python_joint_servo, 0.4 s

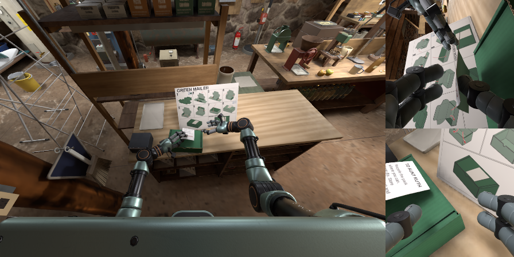R joints 19 3 74 57 -70 30, 612 -86 982, 39 75 -54, 81 -55 -18, 58, tips 0 -38 145, 12 37 146, -12 37 147. L joints -5 -1 90 83 -51 -90, 530 50 1002, 62 -77 -14, -9 11 -99, 13, tips 0 16 146, 12 -14 146, -12 -15 147. Torso joints 865. Base. Head 0 53. Camera 127 0 1618, 60 0 -80, 0 -100 0
right.servo_j([0.333, 0.055, 1.291, 0.989, -1.215, 0.523])
right.gripper.move(0.058)
right.move_thumb(0.000, -0.038, 0.145)
right.move_index(0.012, 0.037, 0.146)
right.move_middle(-0.012, 0.037, 0.147)
left.servo_j([-0.088, -0.017, 1.574, 1.442, -0.893, -1.569])
left.gripper.move(0.013)
left.move_thumb(0.000, 0.016, 0.146)
left.move_index(0.012, -0.014, 0.146)
left.move_middle(-0.012, -0.015, 0.147)
torso.move(0.865)
base.move(0.000, 0.000, 0.000)
head.move(0.000, 0.926)

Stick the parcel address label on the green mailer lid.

right.move_index(0.012, 0.038, 0.146)
right.move_middle(-0.012, 0.038, 0.146)
left.servo_j([-0.066, -0.017, 1.514, 1.484, -0.878, -1.474])
left.move_thumb(0.000, 0.015, 0.146)
left.move_index(0.012, -0.015, 0.146)
left.move_middle(-0.012, -0.014, 0.147)
